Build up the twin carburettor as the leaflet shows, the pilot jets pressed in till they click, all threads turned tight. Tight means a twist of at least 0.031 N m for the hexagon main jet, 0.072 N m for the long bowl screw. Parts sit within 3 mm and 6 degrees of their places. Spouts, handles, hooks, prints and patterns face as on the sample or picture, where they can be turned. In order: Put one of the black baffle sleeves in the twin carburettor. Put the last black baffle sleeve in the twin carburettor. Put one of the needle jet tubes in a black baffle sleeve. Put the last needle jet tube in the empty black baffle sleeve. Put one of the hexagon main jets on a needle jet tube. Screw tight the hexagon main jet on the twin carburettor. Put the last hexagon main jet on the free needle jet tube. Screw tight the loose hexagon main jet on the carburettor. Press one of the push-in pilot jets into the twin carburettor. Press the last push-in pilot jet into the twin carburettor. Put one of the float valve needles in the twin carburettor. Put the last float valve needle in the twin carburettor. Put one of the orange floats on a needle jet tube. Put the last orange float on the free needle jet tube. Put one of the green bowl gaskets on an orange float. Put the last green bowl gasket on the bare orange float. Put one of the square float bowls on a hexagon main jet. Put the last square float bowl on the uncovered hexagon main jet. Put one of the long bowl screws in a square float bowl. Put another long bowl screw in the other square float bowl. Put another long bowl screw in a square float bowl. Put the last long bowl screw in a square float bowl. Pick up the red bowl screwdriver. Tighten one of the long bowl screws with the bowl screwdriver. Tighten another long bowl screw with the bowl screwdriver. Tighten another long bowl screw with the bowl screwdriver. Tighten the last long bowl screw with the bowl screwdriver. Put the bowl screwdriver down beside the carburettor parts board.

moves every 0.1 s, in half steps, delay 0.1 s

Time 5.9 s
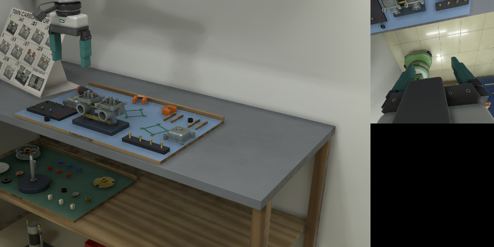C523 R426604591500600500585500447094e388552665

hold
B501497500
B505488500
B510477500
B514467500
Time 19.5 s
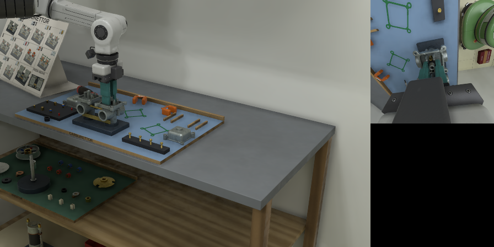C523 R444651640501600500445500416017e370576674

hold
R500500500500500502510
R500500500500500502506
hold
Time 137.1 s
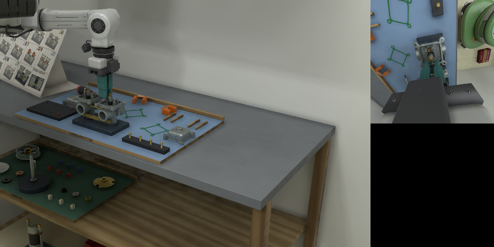C523 R441646642501600500445500416013e362590668

R485476511
R470474524500500500504
R447480546
R427488564
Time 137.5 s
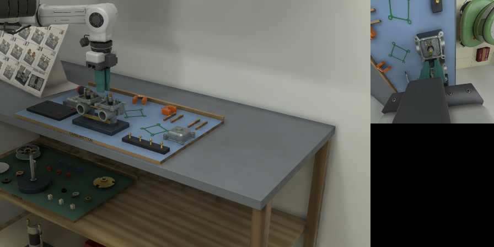C523 R434641648500600500445500416015e354586666

R417492574
R415500574
R417514574
R424536568
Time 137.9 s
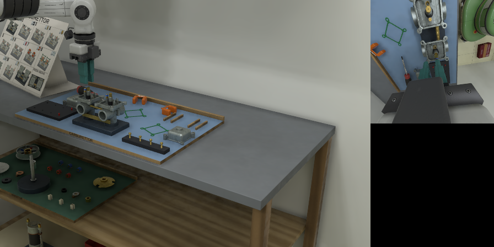C523 R419641662500600500445500416017e335581655

R442566549e461512461
R463588531
R485588515
R495574503
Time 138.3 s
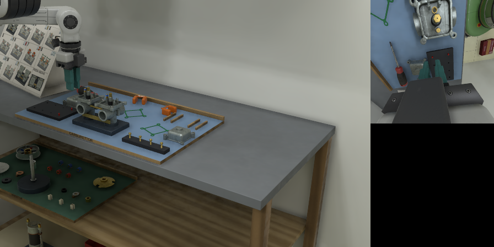C523 R408655671500600499445499416017e330587648

R500548498
R500524498
R500508500
hold
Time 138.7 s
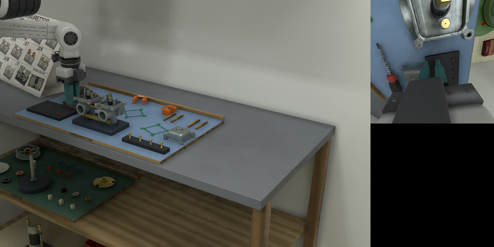C523 R408665671500600500445500416017e330590647

hold
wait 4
R500508500
R500516500
R502522500
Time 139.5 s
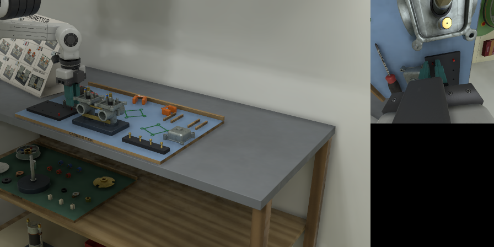C523 R408667671500600500445500416017e331591647

R500522500
R500518500
R500510500
hold
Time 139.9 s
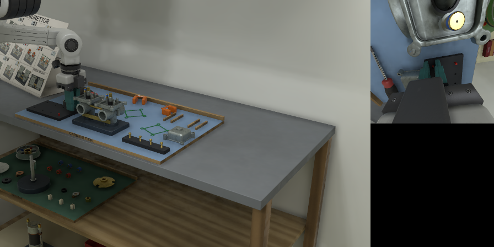C523 R408670671500600500445500416017e331593646

hold
R500500498500500500483
hold
hold
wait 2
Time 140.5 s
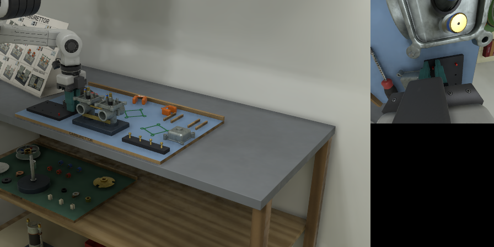C523 R408670671500600500445500416004e331593646

hold
hold
hold
R500486500
R500470500
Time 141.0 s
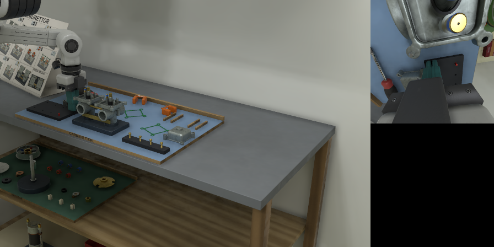C523 R408669671500600500445500416003e331593646

R503444497
R510424492
R521412480
R533412468
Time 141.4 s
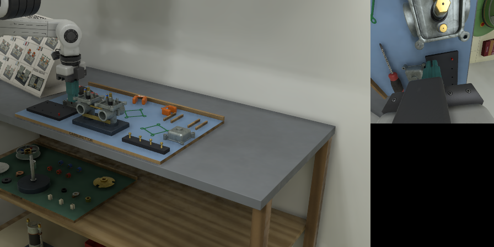C523 R410657670500600500445500416003e330587649

R545418454
R552428446
R557438443e551480548
R557448443
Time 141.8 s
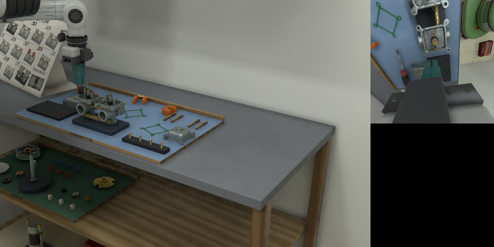C523 R421639659500600500445500416003e338582658

R552474450
R542504458
R526532473
R513546486
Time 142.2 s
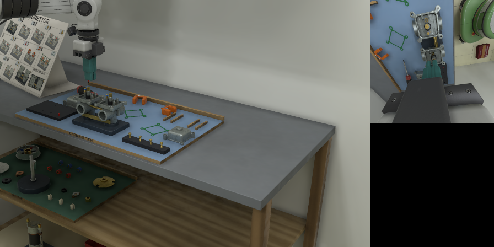C523 R429637650500600500445500416003e348584664

R505538497
R500522498
hold
hold
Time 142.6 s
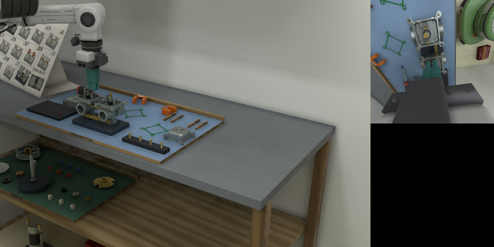C523 R430644649500600500445500416003e348587662

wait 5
R500500500
R500502500
hold
R500502500
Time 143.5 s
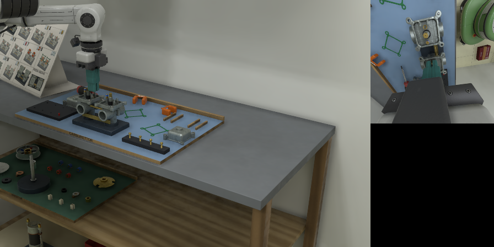C523 R430644649500600500445500416003e348587662

R500504500
R500506500
R500506500
R500504500
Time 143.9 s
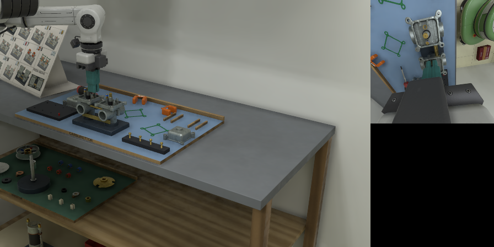C523 R430645649500600500445500416003e348588662

R500502500
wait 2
R500500500500500500510
R500500500500500500509
hold
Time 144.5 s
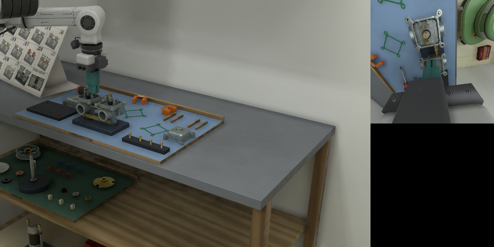C523 R430646649500600500445500416006e348588662

hold
hold
hold
R500496498
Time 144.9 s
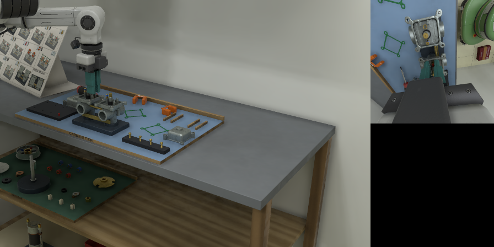C523 R430646649500600500445500416012e348588662

R500484498
R496472501500500500504
R480466506
R461468512
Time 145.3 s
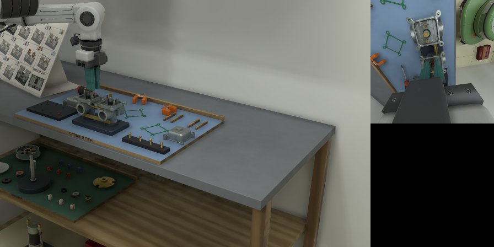C523 R428641650500600500445500416014e347585662

R434486521
R413508526
R404530529e406486423
R408546527
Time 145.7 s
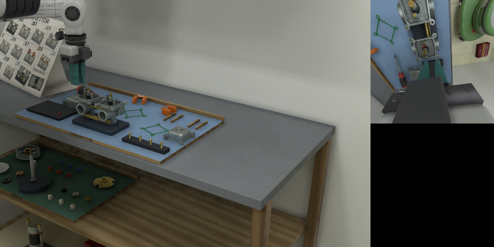C523 R412642655500600500445500416016e329582650

R426568521
R448584515
R472584508
R489570504
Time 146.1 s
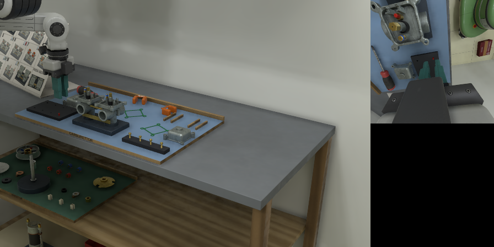C523 R400658658500600499445500416016e321586638

R498544502
R500522500
R500508500
hold
